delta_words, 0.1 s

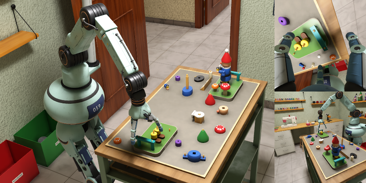R -68 1010 1335, 2 100 1, -100 2 -1, 142, tips 0 -82 146, 71 41 147, -71 41 147. Base. Camera 1126, -5 52 86, 100 9 0

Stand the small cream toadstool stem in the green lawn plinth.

R up 3 away 1 close 15t500514500i490494500m511494500 B500500500
